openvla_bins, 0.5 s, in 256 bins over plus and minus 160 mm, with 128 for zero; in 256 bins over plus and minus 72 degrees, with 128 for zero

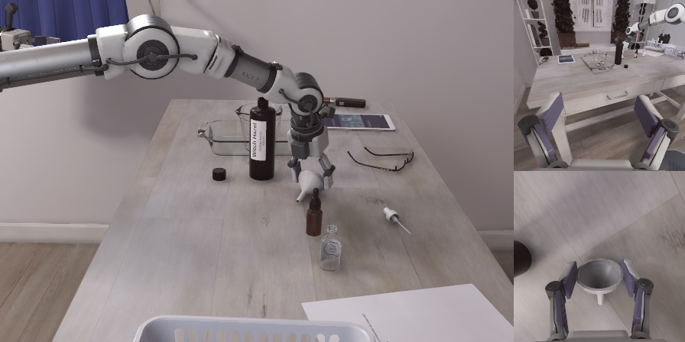R 122 18 1343, 14 78 62, 86 22 -47, 62. L -596 -353 1747, 92 23 -32, -39 37 -84, 96. Camera 1452, 1 -92 -39

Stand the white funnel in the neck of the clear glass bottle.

129 113 121 128 128 128 151 128 128 128 128 128 128 255
